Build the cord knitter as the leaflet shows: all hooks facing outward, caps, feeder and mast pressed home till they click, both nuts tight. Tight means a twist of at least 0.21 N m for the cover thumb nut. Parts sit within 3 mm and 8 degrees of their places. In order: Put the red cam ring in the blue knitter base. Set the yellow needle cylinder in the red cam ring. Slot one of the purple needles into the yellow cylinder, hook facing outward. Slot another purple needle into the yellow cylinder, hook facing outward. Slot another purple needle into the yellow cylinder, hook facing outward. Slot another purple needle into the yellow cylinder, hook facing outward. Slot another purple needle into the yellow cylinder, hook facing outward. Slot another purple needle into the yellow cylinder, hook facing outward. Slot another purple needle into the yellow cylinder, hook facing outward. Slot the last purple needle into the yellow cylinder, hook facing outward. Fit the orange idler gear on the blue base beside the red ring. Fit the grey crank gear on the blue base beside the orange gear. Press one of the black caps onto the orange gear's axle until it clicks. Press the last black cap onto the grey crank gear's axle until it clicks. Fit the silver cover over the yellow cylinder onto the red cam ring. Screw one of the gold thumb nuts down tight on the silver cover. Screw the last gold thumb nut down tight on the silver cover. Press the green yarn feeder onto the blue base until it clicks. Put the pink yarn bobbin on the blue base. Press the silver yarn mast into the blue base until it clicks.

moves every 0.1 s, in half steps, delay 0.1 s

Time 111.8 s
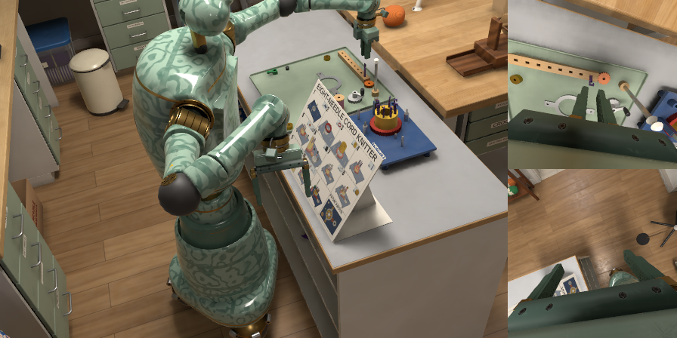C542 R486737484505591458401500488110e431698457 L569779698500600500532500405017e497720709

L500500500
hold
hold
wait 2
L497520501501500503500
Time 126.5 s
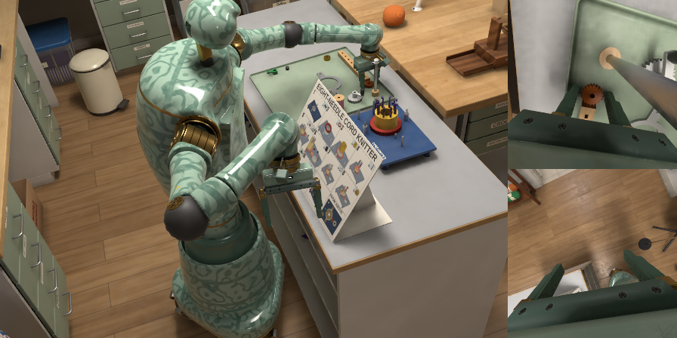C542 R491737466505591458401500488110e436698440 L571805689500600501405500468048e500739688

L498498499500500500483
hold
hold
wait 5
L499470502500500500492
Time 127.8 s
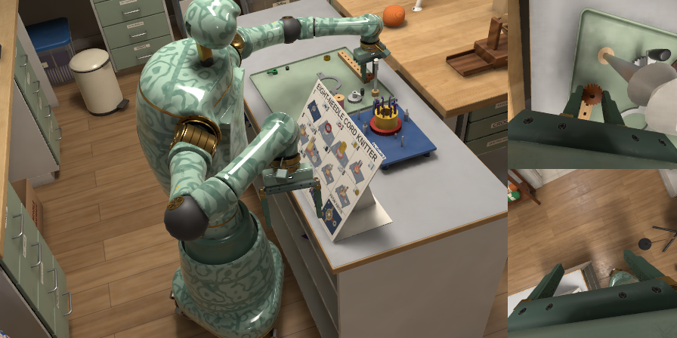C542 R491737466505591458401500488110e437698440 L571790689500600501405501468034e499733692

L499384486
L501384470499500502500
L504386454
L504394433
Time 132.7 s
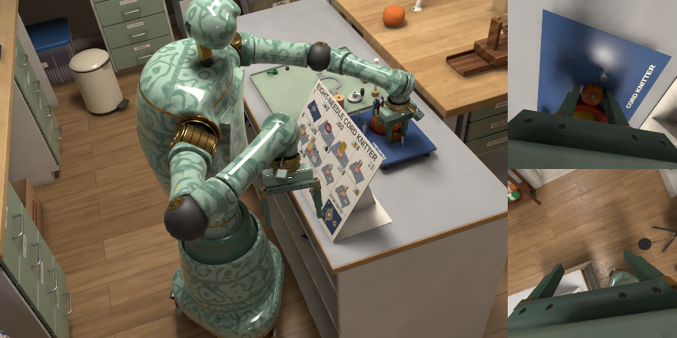C542 R491737466505591458401500488110e437698440 L578796598500600502406501465043e522738643

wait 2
L499472502
L497444501
L497420501
L499410502
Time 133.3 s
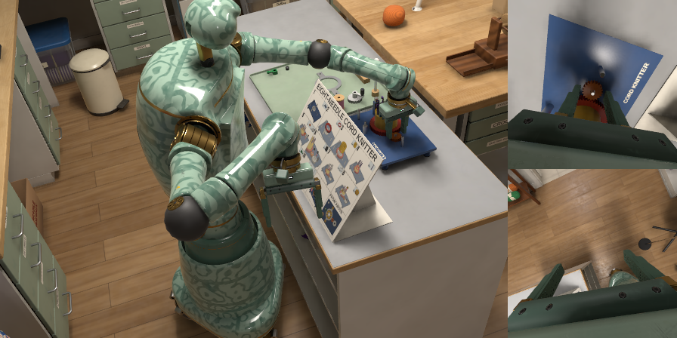C542 R491737466505591458401500488110e436698440 L578788598500600502406501465043e523733645

L498406508500498500500
L492412518500496500500
L484424544500494500500
L475442571499490502500
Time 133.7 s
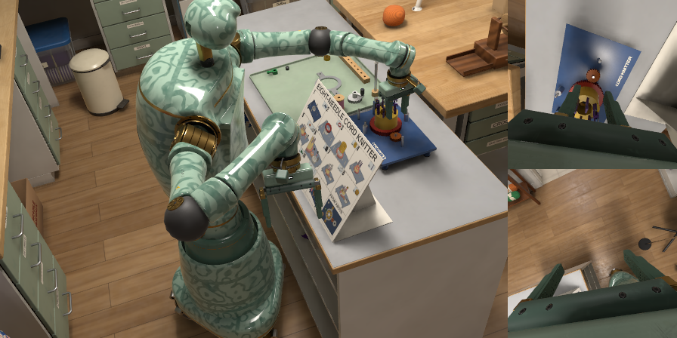C542 R491737466505591458401500488110e437698440 L577768601501600502407502463043e524722652

L468468595499486502500
L464486613501484503500
L462504617501482503500
L461518616499480502487
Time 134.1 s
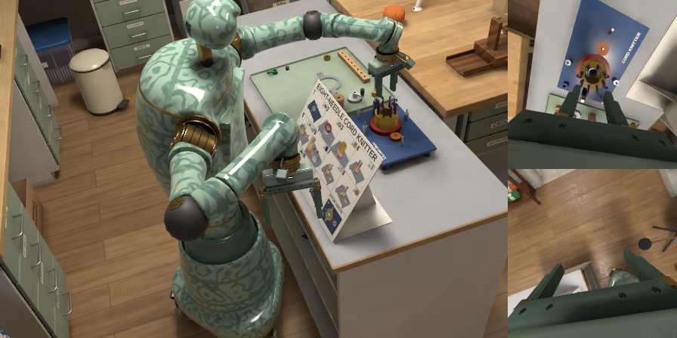C542 R491737466505591458401500488110e436698440 L570762623501600501412501453043e516720673

L461528616499480502500
L461536616501480503500
L463544612501482503500
L465550604499484502500
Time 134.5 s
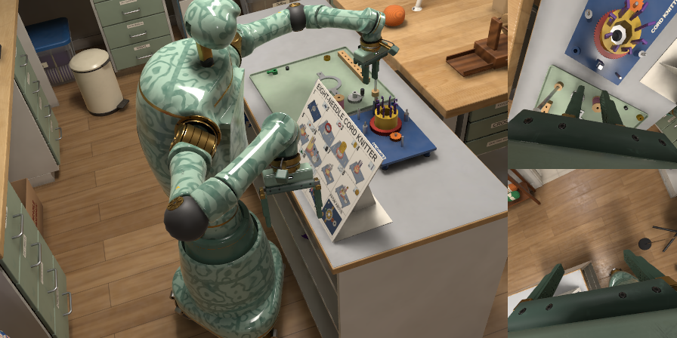C542 R491737466505591458401500488110e436698440 L562769648500600501420501440030e502723691

L467558597500486500500
L471564585500488500500
L480558558500492500500
L489544531500494500500
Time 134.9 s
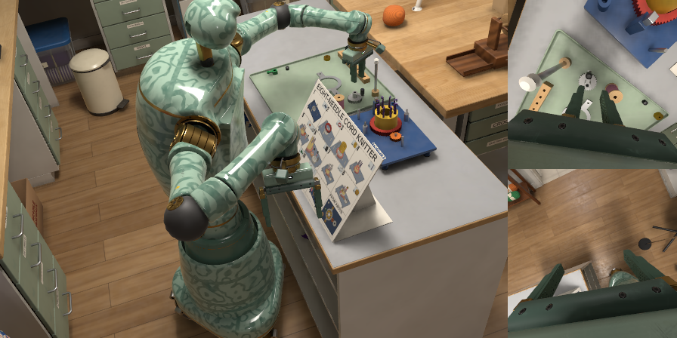C542 R491737467505591458401500488110e436698440 L555782668499600500426500432030e490727700

L496524511
hold
hold
hold
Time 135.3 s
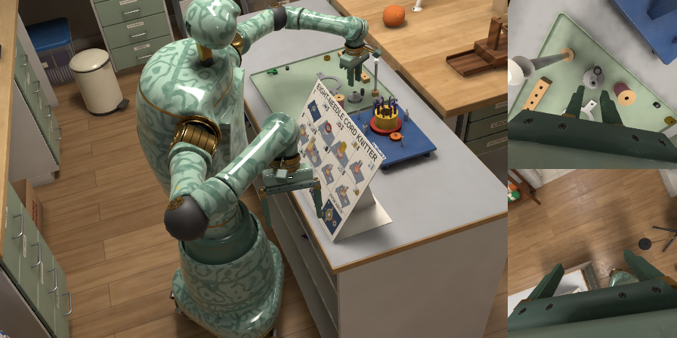C542 R491737466505591458401500488110e436698440 L555787671499600500427500431030e489727701

hold
L499520497500498500500
L500540496502494501500
L499550497
L501548498
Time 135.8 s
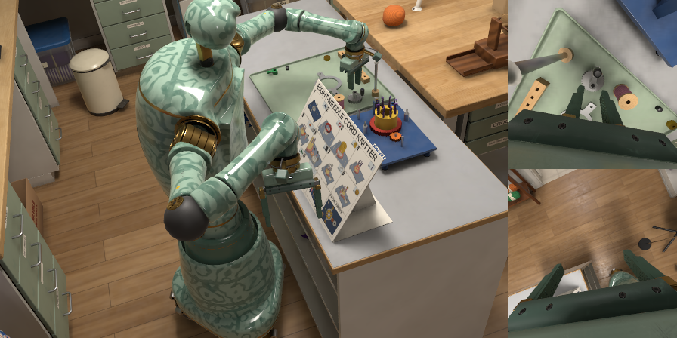C542 R491737466505591458401500488110e436698440 L555793670499600501429500429030e490730699

L500542500
L498532499
L500516500
hold
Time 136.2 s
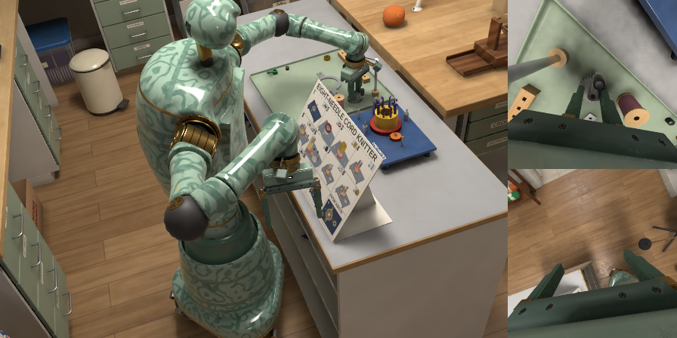C542 R491737466505591458401500488110e436698440 L555801670499600501429500429030e490733698

hold
L497500501501500498484
hold
hold
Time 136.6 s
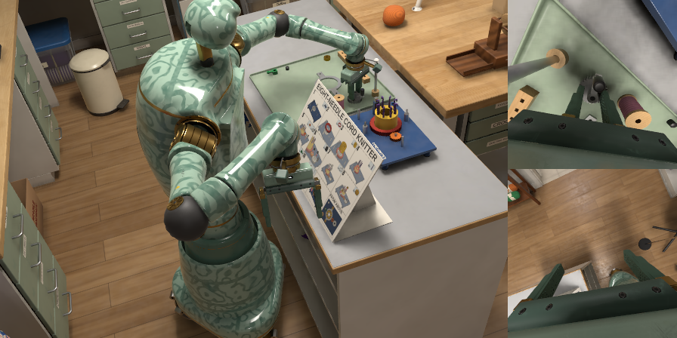C542 R491737466505591458401500488110e436698440 L555802670500600502429501429017e490733699

hold
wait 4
L500472500498500499492
L500444500
L500422500
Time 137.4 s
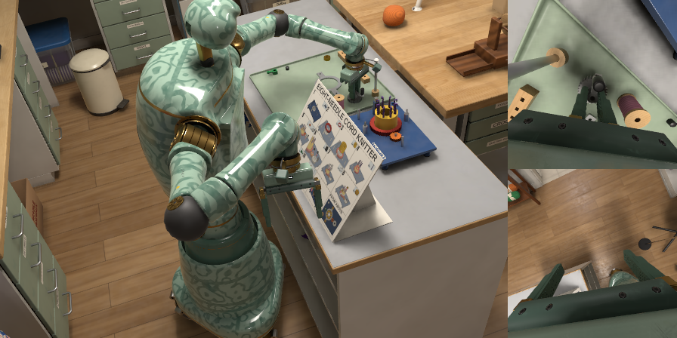C542 R491737467505591458401500488110e437698440 L555797670500600501429501429017e489731700

L499414497
L502422489501502503500
L507434476501504503500
L518438446500508500500
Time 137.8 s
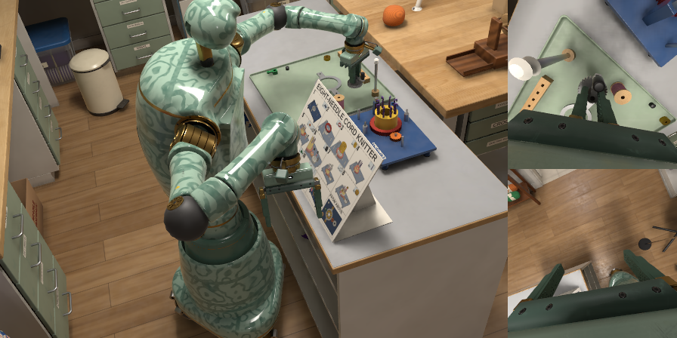C542 R491737466505590458401500488110e437698440 L555780669500600501429501430017e491725700

L527440418500512500500
L530448404502514501500
L532456396500516500500
L534464393500520500500
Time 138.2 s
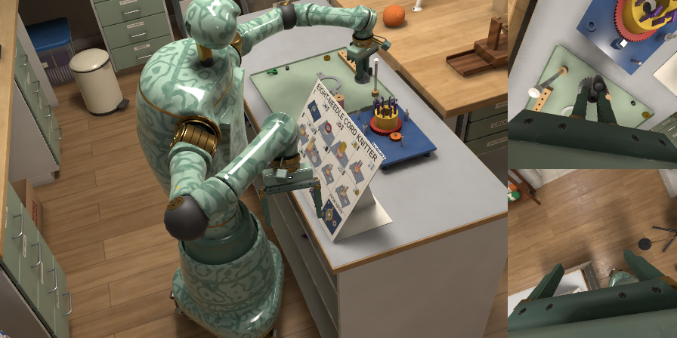C542 R491737466505590458401500488110e437698440 L561768650500600502422501437017e504723689

L534468390500522500500
L535474388498520499500
L536482389499520497500
L536490389499522497500
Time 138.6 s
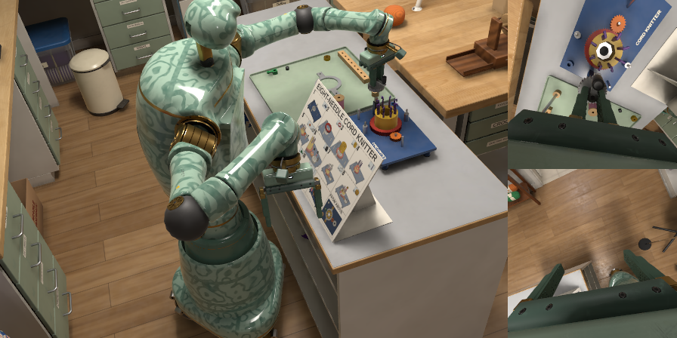C542 R491737466505590458401500488110e437698440 L569762626499600502413500450017e518720670

L536496387499522497500
L535510391501518498500
L534524393499516497500
L529542410499514497500
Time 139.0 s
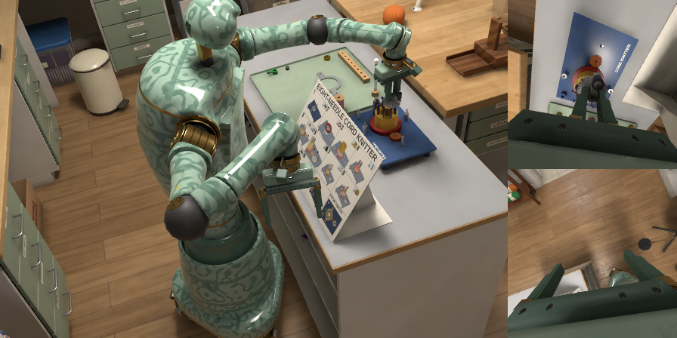C542 R491737466505590458401500488110e437698440 L577763601499600502407500464017e525720645

L522556434499510497500
L513560461498506499500
L506556485498504499500
L504544498499502497500
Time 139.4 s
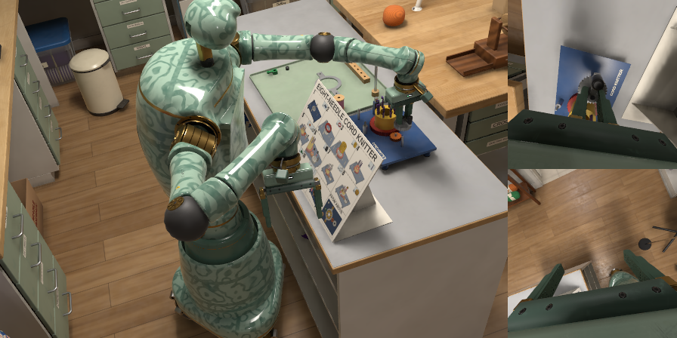C542 R491737466505591458401500488110e437698440 L581774588499600502404500470017e525726632

L500532500
L499516502
hold
hold
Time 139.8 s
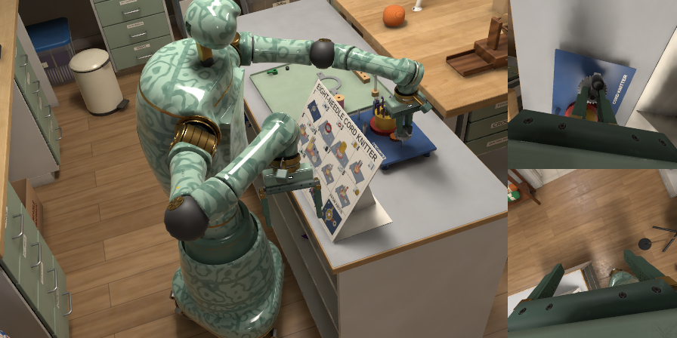C542 R491737466505591458401500488110e436698440 L581780588501600502404501471017e525728632

hold
hold
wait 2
L500506500498506499500
L500512500497510501500
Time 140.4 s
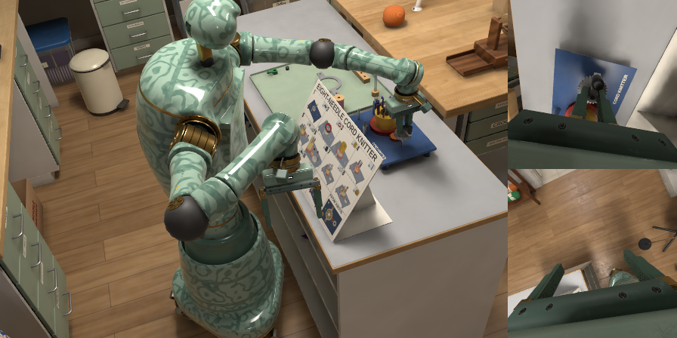C542 R491737466505591458401500488110e436698440 L581781588501600501404501473017e525729633

L500512500497508501500
L498508499
hold
L499502502
